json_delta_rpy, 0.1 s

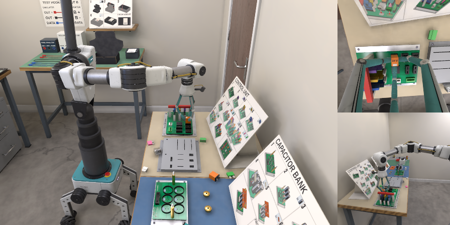R 618 -57 54, 4 -4 -100, -48 -88 2, 20, tips 0 -14 197, 16 12 199, -12 10 197. Base. Camera 651 -1263 799, -10 86 -51, 99 10 -2

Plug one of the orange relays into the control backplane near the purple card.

{"arm": {"position": {"x": 0.4, "y": -0.1, "z": 1.9}, "grip": 0.12, "thumb": {"thumb_x": 0.0, "thumb_y": -1.2, "thumb_z": 0.4}, "middle": {"middle_x": -1.2, "middle_y": 0.4, "middle_z": -0.2}}}
